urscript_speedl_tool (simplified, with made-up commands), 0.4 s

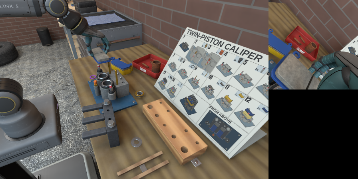R -153 259 584, 0 100 2, 88 -1 48, 41, tips 13 12 104, 20 65 106, 6 65 105. Base. Camera 457, -2 62 79, 100 3 0

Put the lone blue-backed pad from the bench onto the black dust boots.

speedl(in_tool([-0.027, -0.003, 0.049, -0.01, 0.00, 0.05]), a=5)
rq_move(173)
set_thumb([0.000, 0.000, 0.000])
set_index([0.000, 0.000, 0.000])
set_middle([0.000, 0.000, 0.000])
set_base([0.000, 0.000, 0.000])
